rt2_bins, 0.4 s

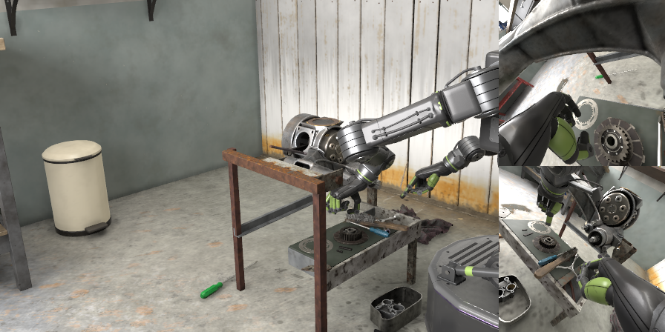R 398 -70 333, 9 20 -98, 90 40 17, 0, tips 33 78 95, 28 106 124, 5 40 64, -10 37 59, -22 37 55. L 500 192 327, 3 4 -100, -64 -77 -5, 17, tips 17 -24 106, 17 -70 107, 6 -43 75, -10 -41 66, -22 -39 60. Camera -633 1402 1060, 75 -57 -32, -62 -78 -5

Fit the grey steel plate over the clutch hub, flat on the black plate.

0 128 128 128 128 128 130 255 128 128 128 128 128 128 128 128 128 128 128 128 128 128 128 135 159 90 129 127 122 209 128 128 128 128 128 128 128 128 128 128 128 128 128 128 128
